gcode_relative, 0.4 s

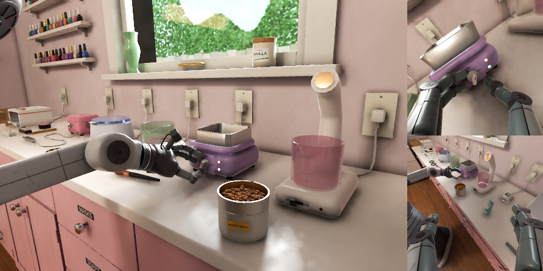R 569 -5 300, -9 82 -56, 99 13 4, 126, tips 0 -75 146, 12 74 147, -12 74 147. L 351 578 46, 77 55 -34, 33 -79 -52, 30, tips 0 24 145, 12 -23 147, -12 -23 147. Camera 313 -70 272, 8 97 -23, 100 -9 -3

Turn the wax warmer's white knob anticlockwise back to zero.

T1 G91 G1 X-0.4 Y-0.2 Z0.2
T2 G91 G1 X6.1 Y4.6 Z-2.2 A-0.1 B-0.1 C0.0 S15.6
T2 M100 (thumb) 0.0 -5.7 0.0
T2 M100 (index) 0.0 5.2 -0.1
T2 M100 (middle) 0.0 5.5 0.0
